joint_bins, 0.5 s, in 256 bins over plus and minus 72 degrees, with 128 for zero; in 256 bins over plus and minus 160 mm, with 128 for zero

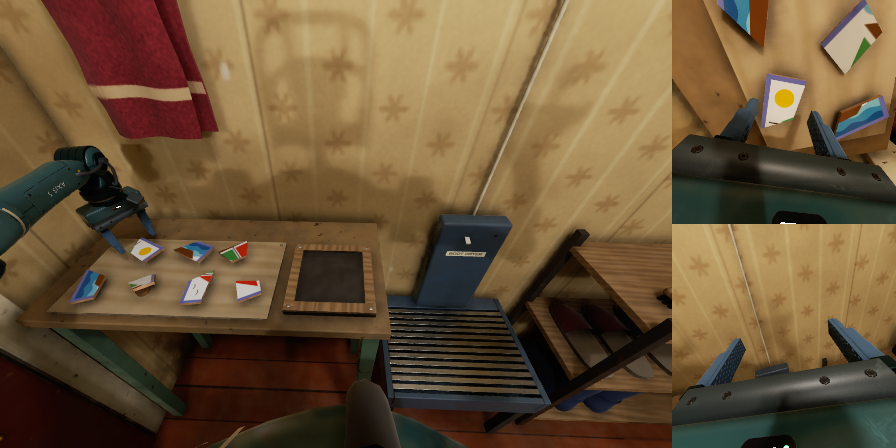R joints 15 63 53 139 -117 87 21, 360 -427 1265, 99 -12 -7, -12 -99 9, 110. L joints 72 52 -66 40 -104 88 -128, 533 553 846, 0 -1 -100, -91 40 0, 66. Torso joints 353. Base. Head 6 40. Camera 114 8 1291, 76 8 -64, 10 -100 0

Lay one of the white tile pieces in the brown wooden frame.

128 128 128 128 128 128 128 255 128 126 128 124 128 127 126 152 128 128 128 128 128 128
